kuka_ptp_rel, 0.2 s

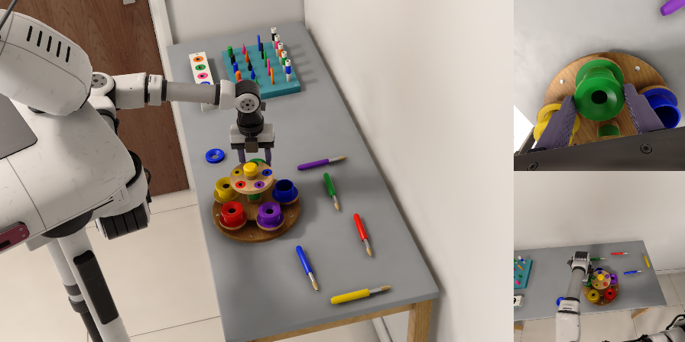R joints -78 98 100 110 86 78 -84, 670 187 92, 0 -1 -100, 80 -60 1, 56. Torso joints 626. Base. Camera -9 -1046 1334, 36 65 -67, 83 -55 -10

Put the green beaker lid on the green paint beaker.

PTP_REL {A1 0.07, A2 -0.18, A3 0.25, A4 -0.09, A5 0.23, A6 -0.16, A7 0.01}
GRIP(46.9)
